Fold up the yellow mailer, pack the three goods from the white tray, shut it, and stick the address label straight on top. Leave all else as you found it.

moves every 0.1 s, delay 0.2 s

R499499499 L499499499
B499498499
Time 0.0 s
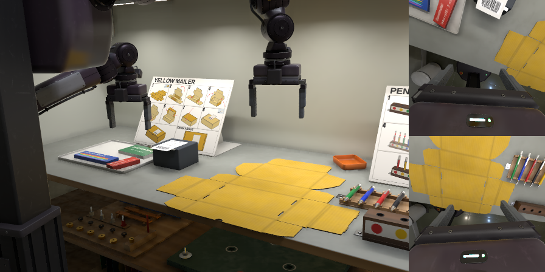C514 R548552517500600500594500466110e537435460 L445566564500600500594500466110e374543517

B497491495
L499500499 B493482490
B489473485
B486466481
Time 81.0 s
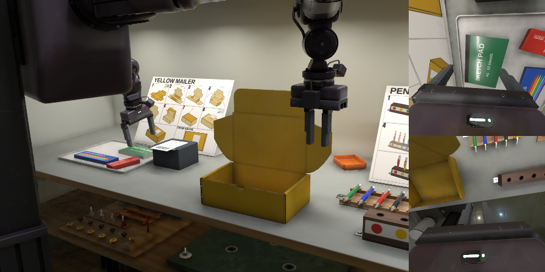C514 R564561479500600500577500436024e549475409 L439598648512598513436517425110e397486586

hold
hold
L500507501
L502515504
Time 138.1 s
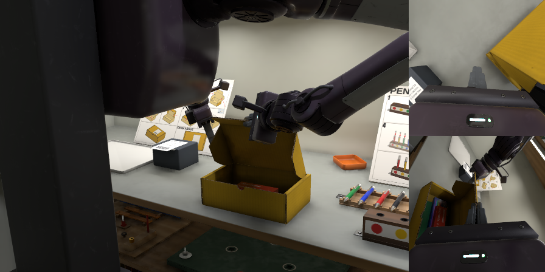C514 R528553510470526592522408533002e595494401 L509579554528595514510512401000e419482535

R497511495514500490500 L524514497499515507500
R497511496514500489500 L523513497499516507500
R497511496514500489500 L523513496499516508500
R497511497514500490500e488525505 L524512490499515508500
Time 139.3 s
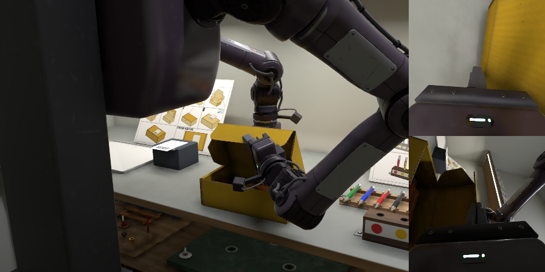C514 R527564509468473591478409465002e579526409 L546596536498600497444497417000e484494510

R500516500484501511500 L496500500502500498500
R499516499483501512500 L497501501502500498500
R497514496483500511500 L498500501503500497500
R496511494484500511500 L498499500504500497500
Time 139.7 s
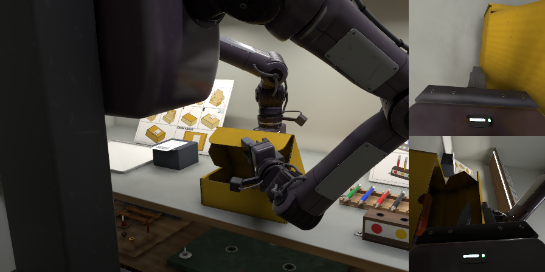C514 R527568508471485595488403481034e581524407 L546595535499600499444499417000e483493511

R496510494484500511500 L498499500504500497500
R496510495484500510500 L499499500505500496500
R496511495485501510500 L499499501505500496500e493494508
R496512495485501511500 L499499501505500496500
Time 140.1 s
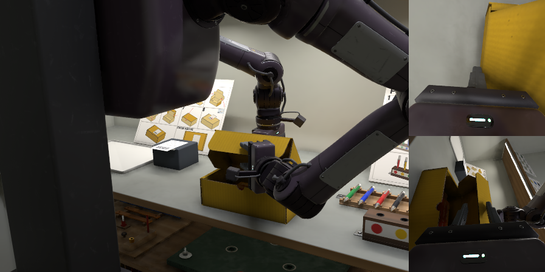C514 R525573505472503596504400504042e585520403 L546595535503600505444506417000e480492515

R497512496484500511500 L499498501506500496500
R498511497484500511500 L499498501506500495500
R499511498484500510500 L499499501505500495500
R499510499484500510500 L499499500506500496500
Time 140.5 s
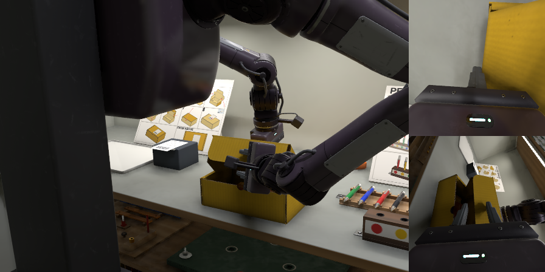C514 R523578503469523592521407530042e588515400 L546595536510598515445518418000e475489519

R498510498484501511500e506488503 L498500500507500495500
R498509498486501510500 L498500499507501495500
R499509499487500509500 L498500500508501495500
R499509499489500507500 L499499500508500494500
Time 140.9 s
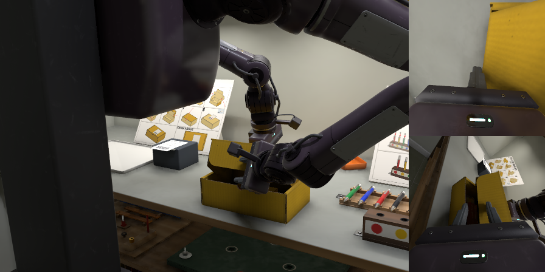C514 R522582501465538586534420550042e590511400 L546595536516596524447529420000e472488522

R499508500492501505500 L499499500508500494500
R499509500494501504500 L499499500508500494500
R499509500496500503500 L499500500508500494500
R499508499497500502500 L498500500508501494500
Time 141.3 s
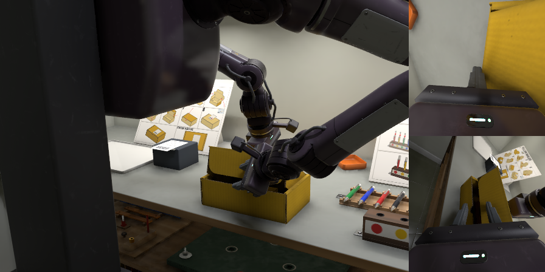C514 R522586500462546580540430559042e591509400 L547594536522591534449540424000e470487523

R499508499 L498500500508500494500
R498508499 L498500500508500495500
R497507498 L498500500508501495500
R498504498 L498500500506500495500
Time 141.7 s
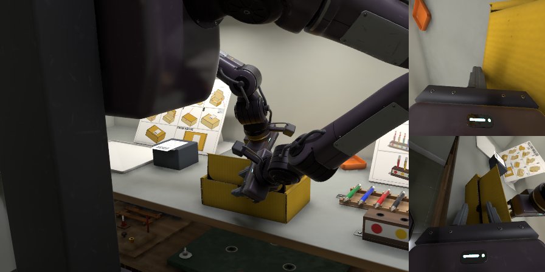C514 R521591499460548578541433562042e590511401 L547593537530584545453554430000e469487524

L498501499503500497500
R501499502 Le504499497
hold
hold
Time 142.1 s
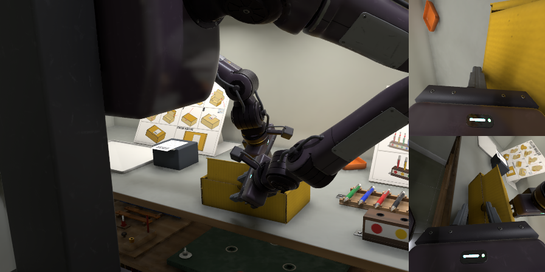C514 R520592497460548578541434562042e589512401 L547593537533581549455559433000e469487524

hold
R509495486 L498501499506500496500e498509500
R519492470 L498500500510500493500e495515501
R526490465 L497500500511500492500
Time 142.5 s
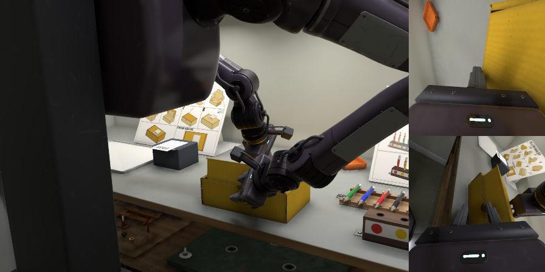C514 R520592497460548578541433562042e589512401 L547593537534580550456560434000e470487524

R530489470e505475469 L498499499512500492500
R534489475 L498500499512500492500
R535489477500500500460 L498500500511501492500
R535489477500500500460 L498500501511501492500
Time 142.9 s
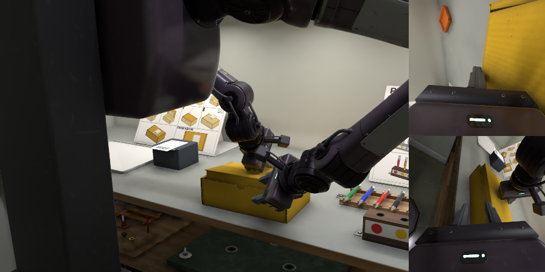C514 R534588483461548579542433561042e592503387 L547592537542566562463575445000e469491524

R532489479500500500460 L498500500511500492500
R519493487 L498500500507500495500
R505497496500500500465 L498502500
hold
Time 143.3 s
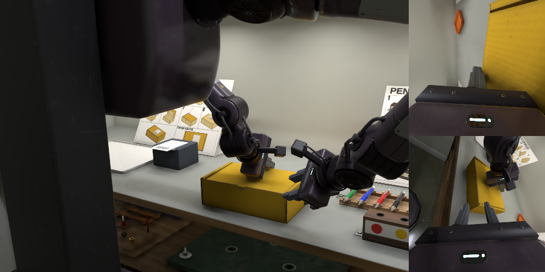C514 R549583474461548579542433562020e591492372 L547591537548551571472586457000e471493521

R499500501
hold
hold
hold
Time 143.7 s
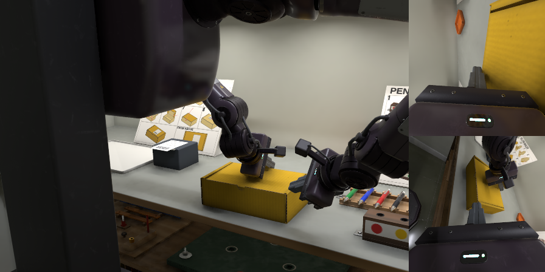C514 R549583474461548579542433561000e591492372 L547591537548552571471586457000e471493521

hold
hold
hold
R499499501
R499499502
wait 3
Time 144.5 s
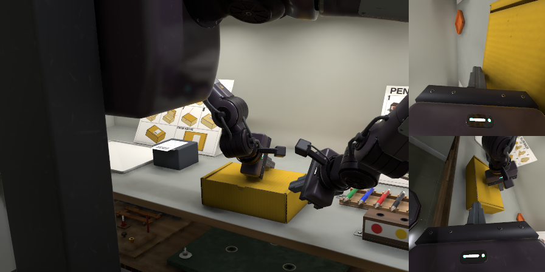C514 R549583474461548579542433561000e591492372 L547591537548552571471586457000e471493521

Le498506500
L498503500e488514505
Le482519507
Le481520506
Le481521504
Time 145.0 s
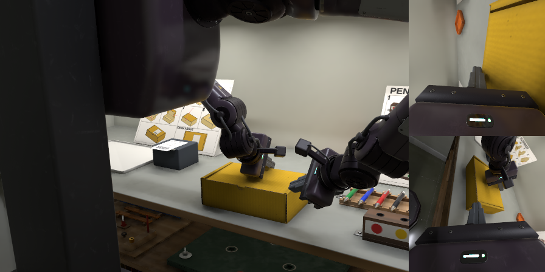C514 R549583474461548579542433561000e591492372 L547591537548552571471586457000e468495523

Le483521502
Le485520500
Le486520498
Le488520496
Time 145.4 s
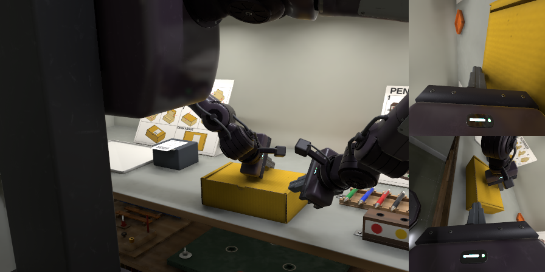C514 R549583475461548579542433562000e591492372 L547591537548552571471586457000e456506526

Le489521494
Le489522493
Le490522491
Le491522489
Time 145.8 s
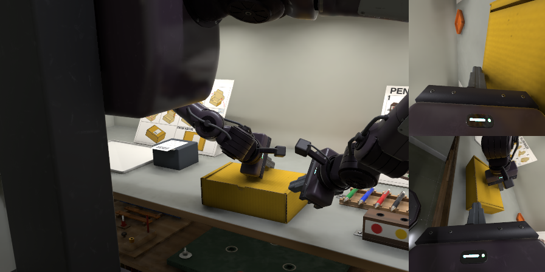C514 R549583475461548579542433561000e591492372 L547591537548552571471585457000e449515524

Le492523487
Le492525485
Le492525482
Le493525480
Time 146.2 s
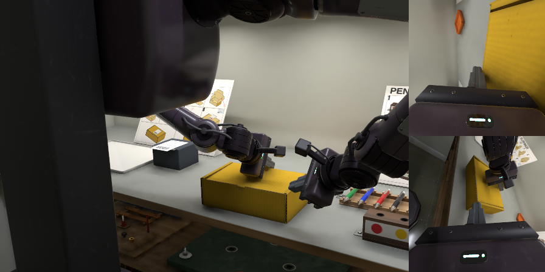C514 R549583475461548579542433561000e591492372 L547591537548552571471585457000e444522521

Le494526477
L499503499e494526474
Le495525472
Le496524469
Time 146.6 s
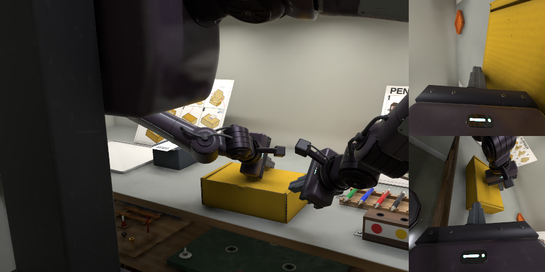C514 R549583475461548579542433562000e591492372 L547591537548552571471585457000e438535510

L497501500502499499530e495522469
L489488507e488511486
L478472514e478499506
L465469513504498498500
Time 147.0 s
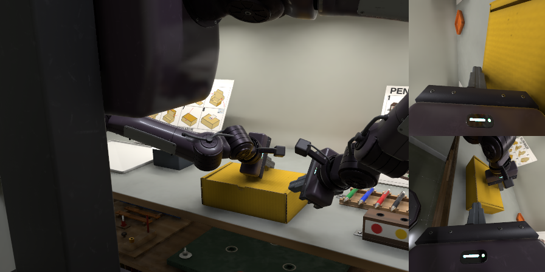C514 R549583475461548579542433561000e591492372 L547591537548552571471586457000e436542501

R497499500 L453477506505497498500
L449483501505497498500
L449485499505497498500
L449487501505497498500
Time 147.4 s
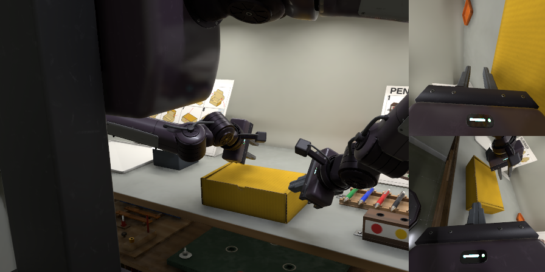C514 R549583475461548579542433562000e591492372 L530579541547547575474588461030e419539505

L449488506505496498500
L451492516505497498500
L453495525505497499500e464475509
L455496530504497499500
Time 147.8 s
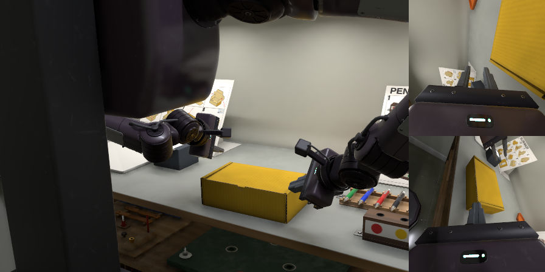C514 R549583474461548579542433561000e591492372 L508573542545541580478591466030e402532507

L457497531504497498500
L457497531504498498500
L457497531504498499500
L457498531504497499500
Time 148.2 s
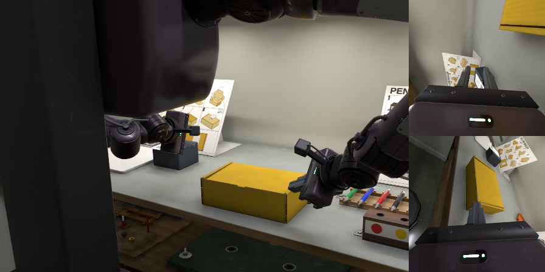C514 R549583475461548579542433562000e591492372 L488572554542535584481594471030e387519509

L458502531503497499500
L460509531503498499500
L462517529503499499500
L463522528503498499500
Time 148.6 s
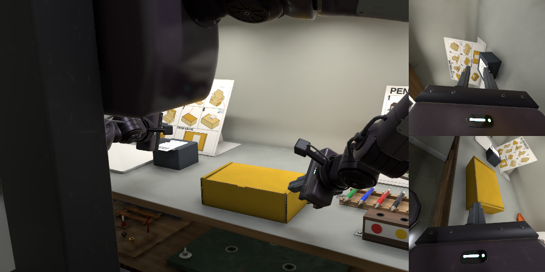C514 R549583475461548579542433562000e591492372 L469572568539529587483595475030e379509508

L465522527502498499500e501500501
L478514517
hold
L499500499
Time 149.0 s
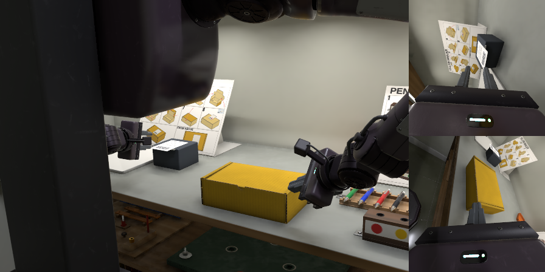C514 R549583475461548579542433562000e591492372 L453581579538526589485597479030e378508508

hold
L500500499501500500500
L503510506
L506521513
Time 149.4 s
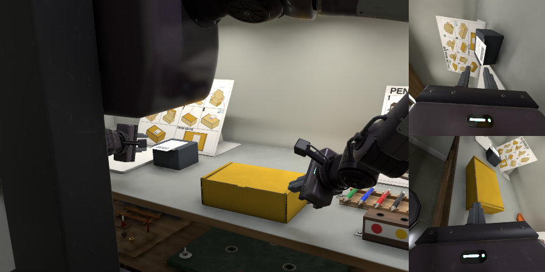C514 R549583475461548579542433562000e591492372 L453582580538526589485596478030e378508508

L510523519
L513519521
L513509518
L511500513
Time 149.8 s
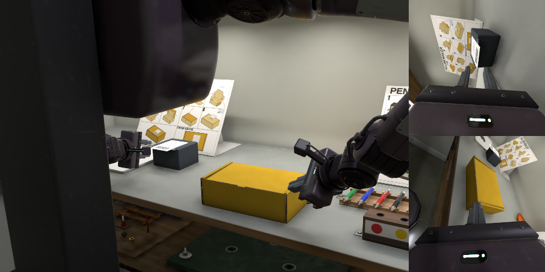C514 R549583475461548579542433562000e591492372 L456590587538525589485597479030e385517509

L509496512
L509496511
L506497507
hold
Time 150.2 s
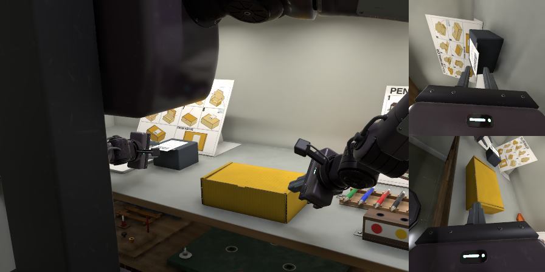C514 R549583475461548579542433562000e591492372 L461591594538525589485597479030e388518510

hold
L499500499500500500470
hold
hold
hold
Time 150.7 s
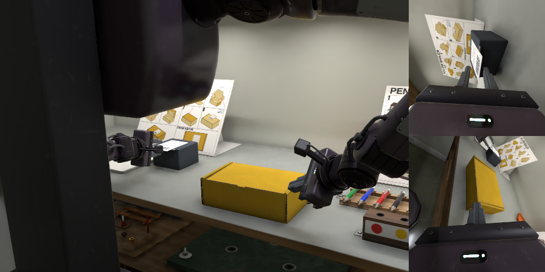C514 R549583475461548579542433562000e591492372 L462591595538525589485597479030e389519510

hold
hold
hold
hold
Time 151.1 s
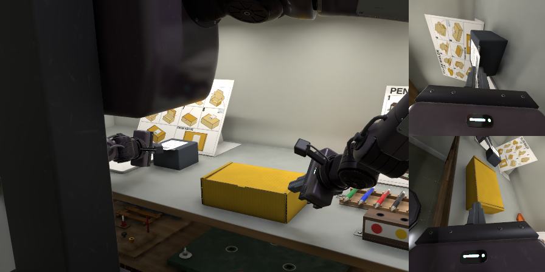C514 R549583475461548579542433562000e591492372 L462590595538524589485597480000e389519510

R503497507493502498500 L497488494
R507494513486504496500 L495474490
R508491514484505495500 L495470482
R508492513483505495500 L497471478
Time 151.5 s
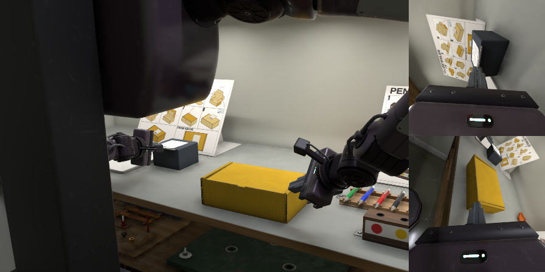C514 R550583476462551577542435564000e592491372 L462588595538525589485597479000e387517511

R509493514483505496500 L499474475
R510493514483505496500e510492529 L502478474
R509494514483505495500 L513487468501500499500e501501500
R507496516483506494500 L524496461502500498500e512519500
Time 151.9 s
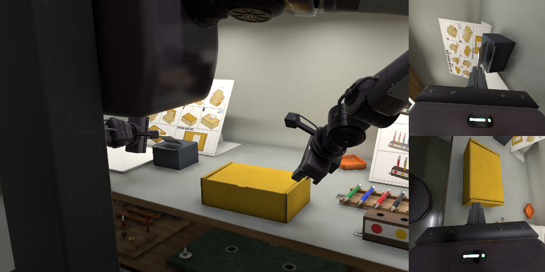C514 R553580483472572564543449575000e594489378 L461576586538525589485597479000e380508510

R506499520483506495500 L531500458503499498500
R506500525483505495500 L531501457503499498500
R504501529483505495500 L531501456503499498500
R502503530483505495500 L530501456504499498500e524541480
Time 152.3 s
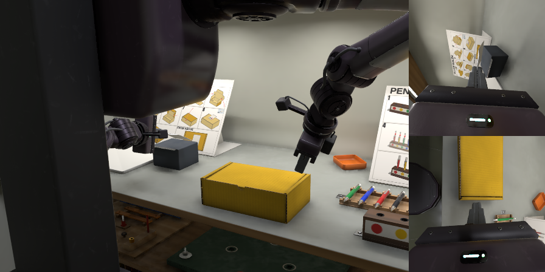C514 R557578491484587546546465582000e597486396 L470573570538523590487597481000e383514509

R501504529483505495500 L530501457504500498500e522544468
R501504528484505495500 L530500457503499497500e520543460
R502504528484506495500 L530500456503499497500e522541454
R502503526485505496500 L530501456503499498500e524535450
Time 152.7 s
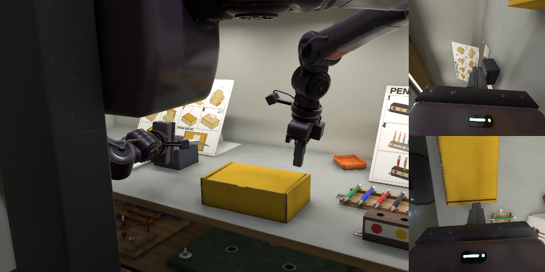C514 R558580504494597523550483585000e591484426 L485574552538518591489598485000e393532500

R500501516490503497500 L531501457503499498500e525530447
L532501458503500498500e527524445
L535504460503500498500e531518445
R501499498501500500500 L537506463503500498500e537513453
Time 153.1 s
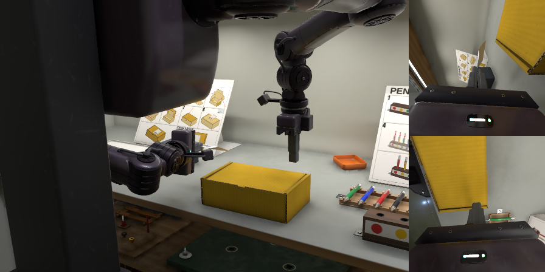C514 R558582515502600502555497583000e577484448 L501575532537512592493599490000e407550473

L539509466503500498500
L540510469502500498500
L540510469502500498500
L537509470502501498500
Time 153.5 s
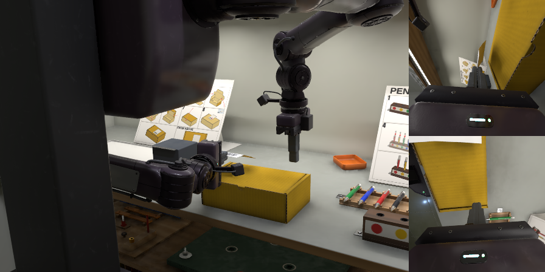C514 R558581515502600503555497583000e577484448 L516577518536508593495600494000e420554459

L523504481
hold
L498500500500500500500
hold
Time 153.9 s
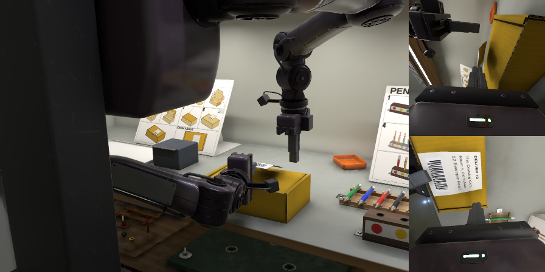C514 R559582515502600503555497583000e577484448 L532581508537504593498600497000e438553450

hold
hold
hold
R499499498
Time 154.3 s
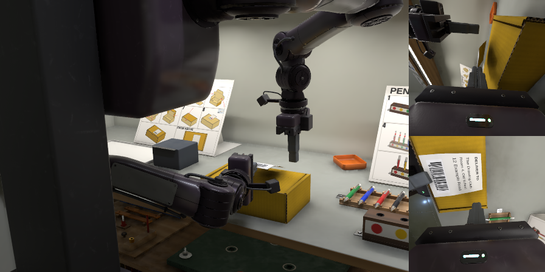C514 R558582515502600503555497583000e577484448 L532581508537504593498600497000e438553450

R499499498
hold
hold
hold
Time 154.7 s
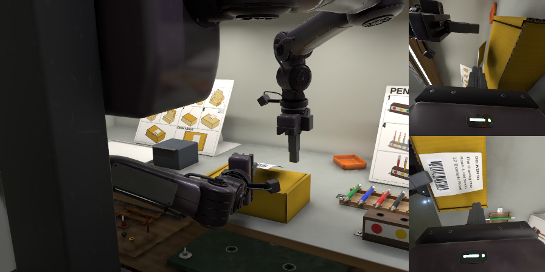C514 R558581515502600503555497583000e578484448 L532581508537504593498600497000e438553450

Le503500507
Le505501513
R497500500 L499500500e506501514
R485502508 L500505499499499501500e508500510
R471504518500499500500 L500511497498499502500e509499503
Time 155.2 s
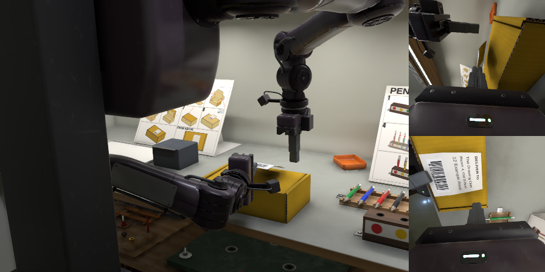C514 R558582515502600503555497583000e578484448 L532581508537504593498600497000e438553453

R464511522 L500514496496499502500e506499498
R466517520 L498515497494500503500e504499500
R479516511 L498510498496500503500e502499502
R493512503 Le502500502
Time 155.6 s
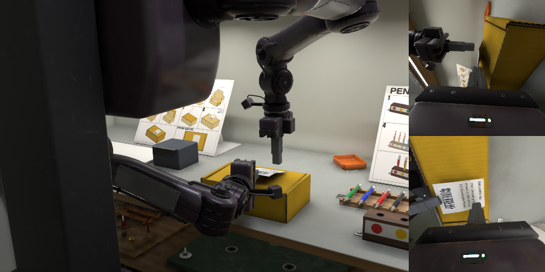C514 R546586522502600502554497584000e570487455 L532586507536509593495600492000e441553455

R500511500
R501510499 L501499499500500500514
R500506499
hold
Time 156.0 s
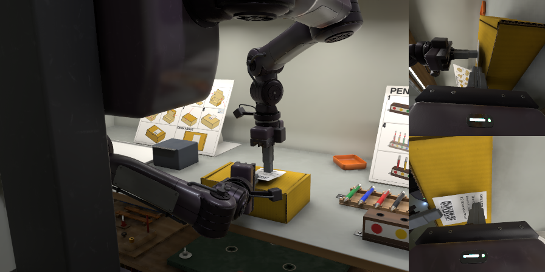C514 R543591524502600503554497584000e564491459 L532588506535512593493599490000e441553456

hold
hold
hold
L498501498
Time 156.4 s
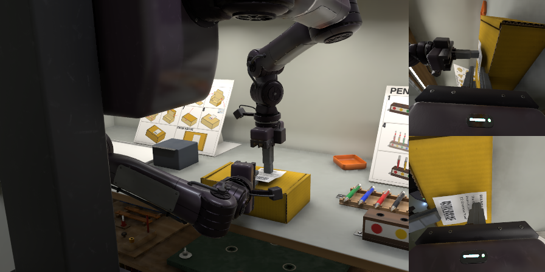C514 R543591524502600503554497584000e564491459 L532588506535512593493599490014e442553456

L493500493e493501494
L485499486e485501486
L480499481e481500482
R499503498 L479498484e479499483
